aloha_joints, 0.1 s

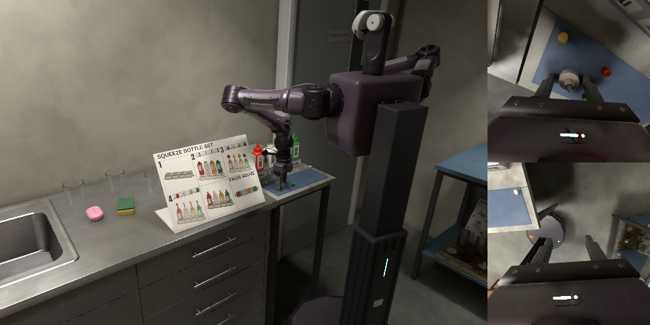R joints 130 53 -132 124 -71 14 -41, 402 -239 207, 0 0 -100, 26 -97 0, 64. L joints 89 47 -125 121 -59 -19 19, 328 189 19, 0 0 -100, 64 -77 0, 56. Torso joints 873. Base. Camera -947 912 751, 85 -36 -39, -38 -92 1
[1.548, 0.825, -2.180, 2.117, -1.025, -0.327, 0.327, 0.51, 2.265, 0.926, -2.298, 2.159, -1.233, 0.249, -0.709, 0.58, 0.873, 0.000, 0.000, 0.000]

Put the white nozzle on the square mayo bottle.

[1.546, 0.823, -2.180, 2.115, -1.024, -0.327, 0.327, 0.26, 2.265, 0.926, -2.298, 2.159, -1.233, 0.249, -0.709, 0.58, 0.873, 0.000, 0.000, 0.000]
